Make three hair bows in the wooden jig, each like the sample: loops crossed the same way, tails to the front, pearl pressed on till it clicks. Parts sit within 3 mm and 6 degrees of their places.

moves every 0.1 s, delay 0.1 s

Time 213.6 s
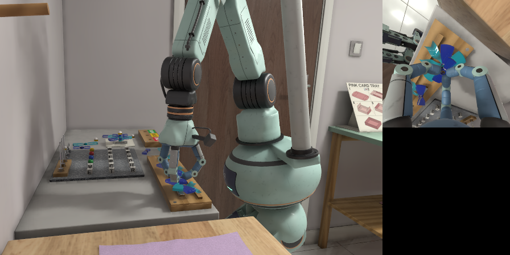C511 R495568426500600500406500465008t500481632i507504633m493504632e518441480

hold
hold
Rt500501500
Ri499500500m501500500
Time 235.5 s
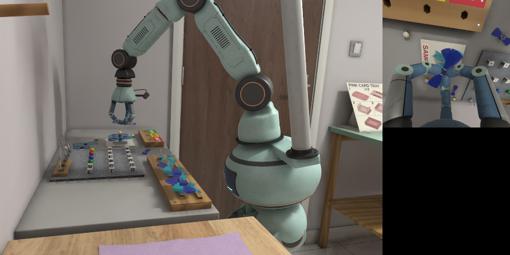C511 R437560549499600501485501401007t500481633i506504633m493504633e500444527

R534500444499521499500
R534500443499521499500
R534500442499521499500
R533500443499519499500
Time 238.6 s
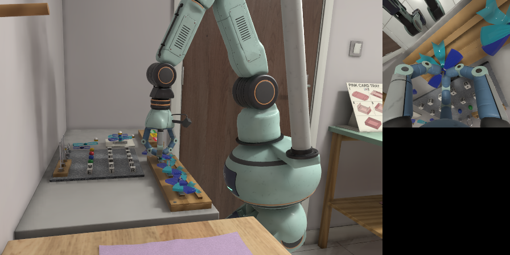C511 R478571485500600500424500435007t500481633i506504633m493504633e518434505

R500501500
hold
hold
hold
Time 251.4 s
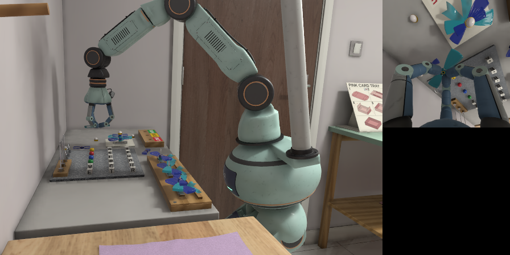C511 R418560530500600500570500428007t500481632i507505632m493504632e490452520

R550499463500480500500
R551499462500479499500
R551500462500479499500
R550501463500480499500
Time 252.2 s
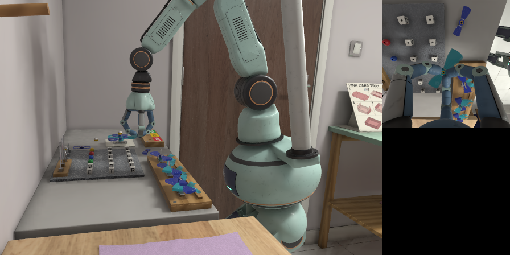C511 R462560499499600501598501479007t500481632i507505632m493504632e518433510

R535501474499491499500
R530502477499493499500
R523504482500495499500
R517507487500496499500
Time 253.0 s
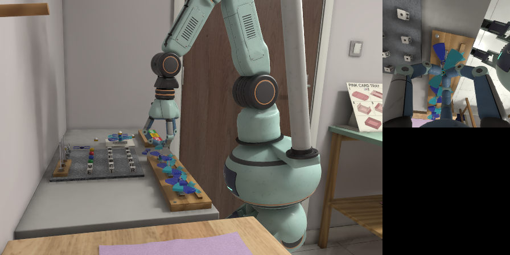C511 R481564486500600500600500495007t500481632i507505632m493504632e527430509

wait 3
R500500500
hold
hold
R500503500500501501500
R500506499500502501500
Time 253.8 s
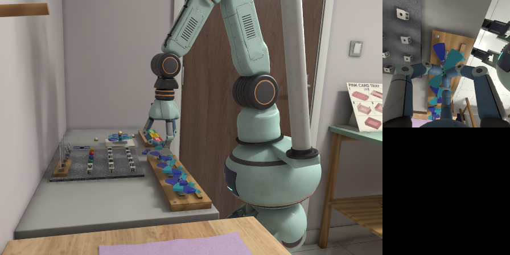C511 R481564486500600500600500495007t500481632i507505632m493504632e526430509

R500507499500502500500
R500508500500502500500
R500508500500502500500
R500508500
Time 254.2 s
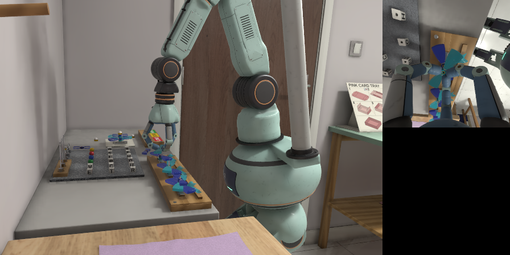C511 R481567486500600500600500491007t500481632i507505632m493504632e524431508

R500508500
R500506500
R500503500
hold
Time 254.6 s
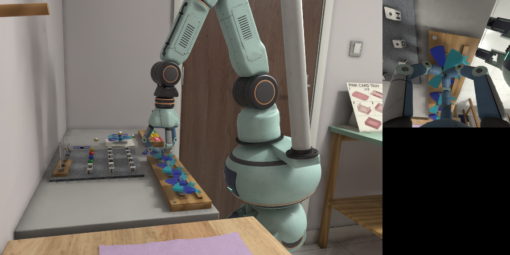C511 R481570486500600500600500491007t500481632i507505632m493504632e521432506

hold
Ri499499499
Rt500500499i502501500m498501500
Rt500498500i508504500m492505500
Rt500496500i512506500m488507500
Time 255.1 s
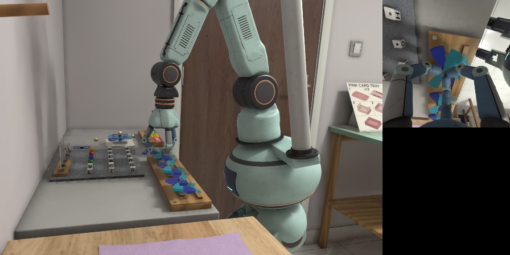C511 R481570486500600500600500491009t500481632i507505632m493505632e520433506

Rt500496500i512506500m488506500
hold
Rt500499500
Ri501501500m499501500
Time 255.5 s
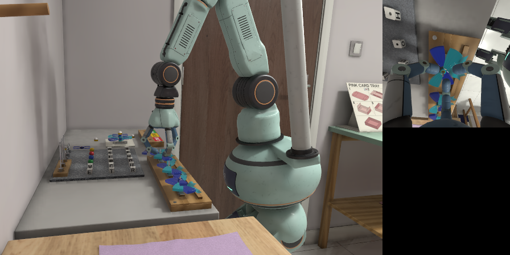C511 R481570486500600500600500491029t500477632i519511632m481511632e520433506

hold
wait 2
R500495500
R500489500t500499500i501500500m499500500
R499484501
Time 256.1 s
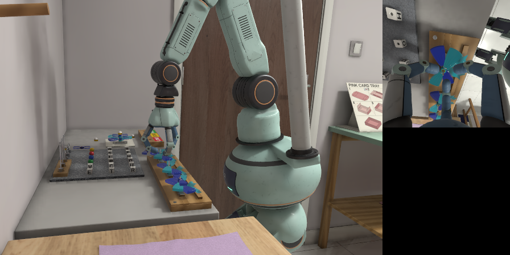C511 R481569486500600500600500491031t500477632i520512632m480512632e521432507

R495483503500502500500
R484486509500507500500
R473491515500514499500
R461496522500524499500
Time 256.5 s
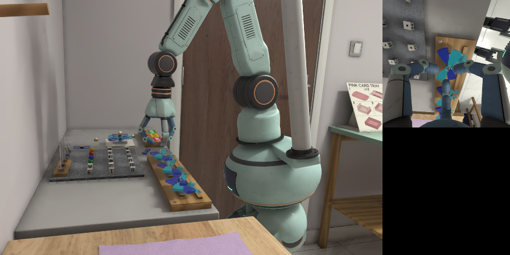C511 R476562488500600500599500484032t500476632i521512632m479512632e526430509

R451499527500533500500
R448500529500538501500
R449500529500540501500
R448500529500541500500
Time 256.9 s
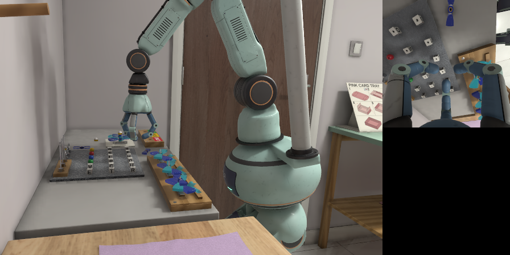C511 R456562499500600499579499439032t500476632i521512632m479512632e515434509

R446500530501541500500
R445500530501537500500
R445500530500530501500
R450500528500517501500
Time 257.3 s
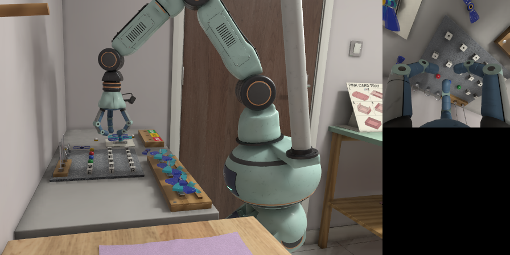C511 R432562511501600500533499406032t500476632i521512632m479512632e501443512

R454500526
R460501522501501501500
R467503518
R474507514
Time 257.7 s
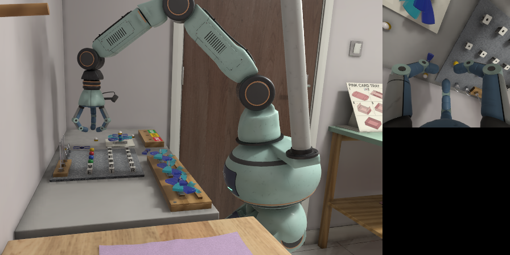C511 R413562521501600500523500403032t500476632i521512632m479512632e488453516

R478511511
R483517509
R488522507
R493523504
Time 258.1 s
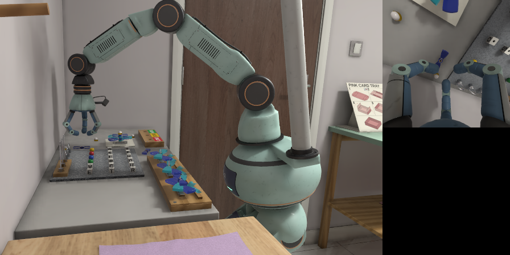C511 R404568526500600500523500403032t500476632i521512632m479512632e480462519

R496522502
R498516501
R499510500
hold
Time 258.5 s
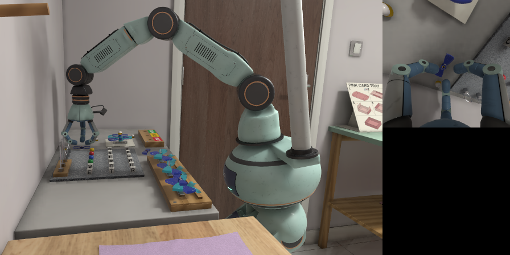C511 R402576527500600500523500403032t500476632i521512632m479512632e476468520

hold
R500500500
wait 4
R501505500
R501510499
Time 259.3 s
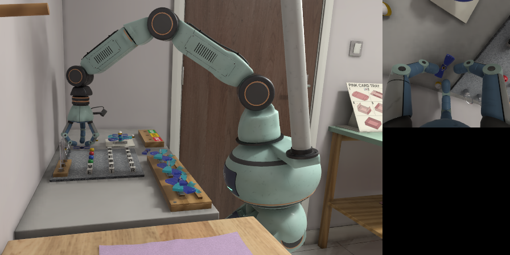C511 R402577526500600500523500403032t500476632i521512632m479512632e476468520

R500511499
R499507500
R500504500
R500501500
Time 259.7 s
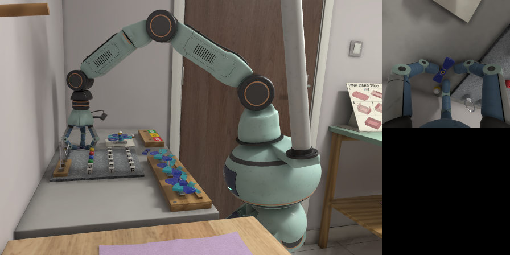C511 R402580526500600500523500403032t500476632i521512632m479512632e475470520

hold
Rt500505500i496498500m504498500
hold
Rt500505500m504498500
Rt500503500i496498500m504498500
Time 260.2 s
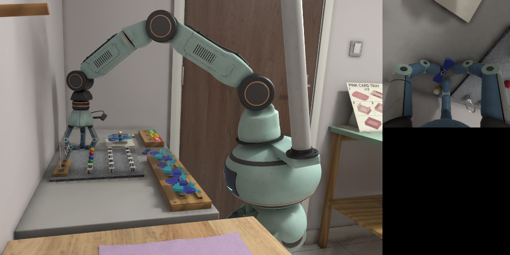C511 R402581526500600500523500403026t500479632i518511632m482510632e475470520

Rt500503500i496498500m504498500
Rt500498500m504498500
Ri496498500m504497500
Ri496497500m504497500
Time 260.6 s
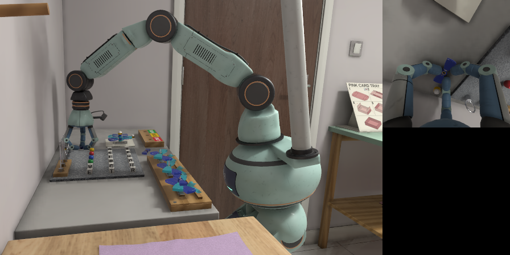C511 R402581526500600500523500403019t500482633i515509632m485509633e475470520

Ri496497500m504497500
Ri496497500m504498500
Ri496497500m504498500
Ri496498500m504498500
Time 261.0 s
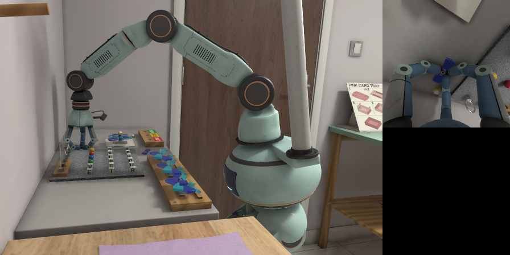C511 R402581526500600500523500403014t500479632i510506632m490506633e475470520

Ri496498500m504497500
Ri496498500m504497500
Rt500502500i499499499m501499499
hold
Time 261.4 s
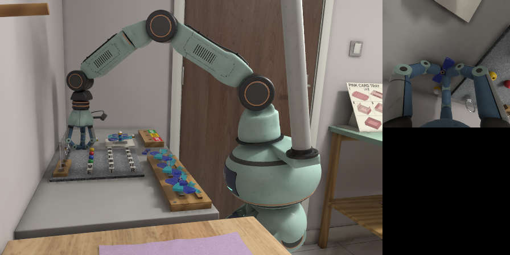C511 R402581526500600500523500403009t500479633i507504633m493504633e475470520

Rt500504499i498499498m502499498
hold
hold
hold
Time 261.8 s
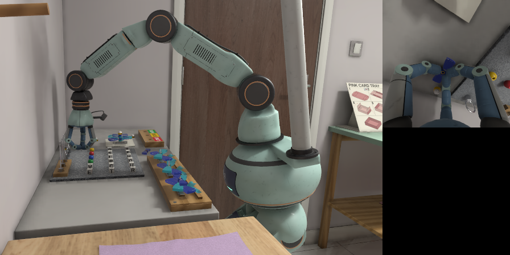C511 R402581526500600500523500403008t500481633i507504632m493504633e475470520

R500499500
R500497500
R500494500
R500489500
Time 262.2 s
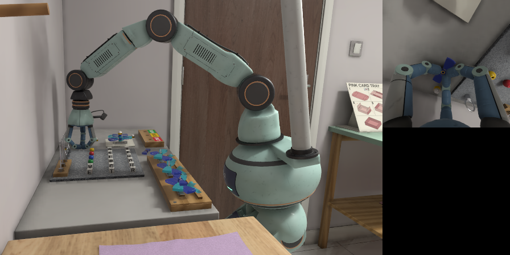C511 R402580526500600500523500403008t500481633i507504632m493504633e475470520

R501480499500503500500
R503472497500506500500
R506469495500507500500
R509471493500508500500
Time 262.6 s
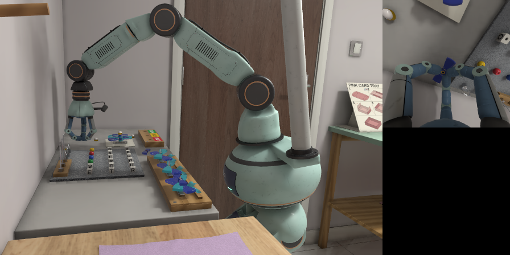C511 R403570525499600500517500402008t500481633i507504632m493504633e478465519

R512477490500508499500
R514483487500508499500
R518490484499509500500
R523494480499511500500
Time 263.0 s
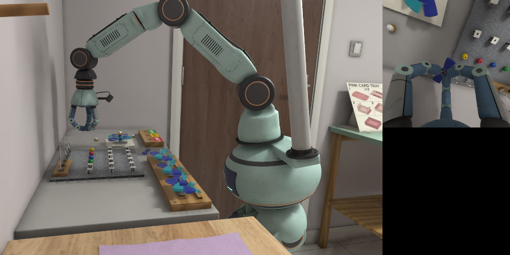C511 R409561521500600500505500400008t500481633i507504632m493504633e484457517

R531497473500515500500
R538499466500519499500
R544500460500523499500
R547500457499527500500
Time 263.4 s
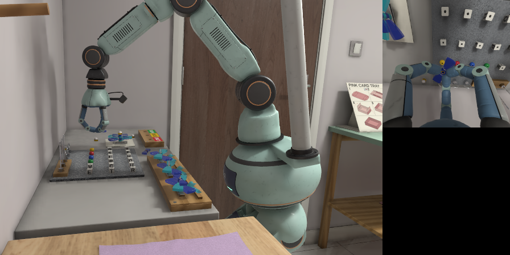C511 R424560508500600500480500402008t500481633i507504632m493504633e493448512

R549500456499529500500
R550500456499529499500
R550500455499529499500
R550500455499529499500
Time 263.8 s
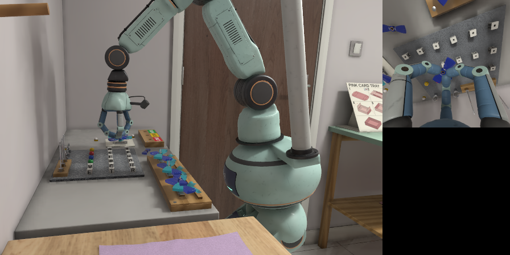C511 R445560490499600500442500419008t500481633i507504632m493504633e506439507

R550500456499527499500
R548500457499525499500
R545500459499522499500
R542500462499519499500
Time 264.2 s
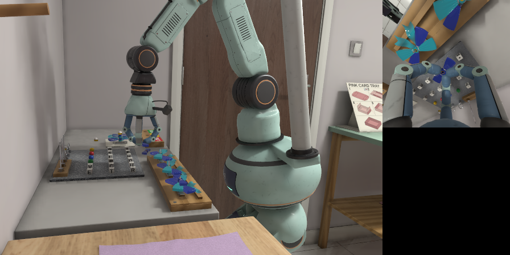C511 R467560472499600500415499447008t500481633i507504632m493504633e517434504

R536501467499515499500
R531502472499511499500
R524505478499508499500
R517507483499505499500
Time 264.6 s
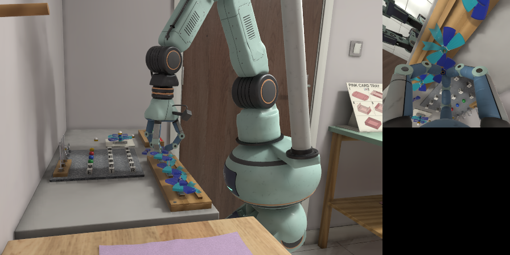C511 R483561460499600500406499465008t500481633i507504632m493504633e523432501

R510508490499503499500
R503507497
R500504499
hold
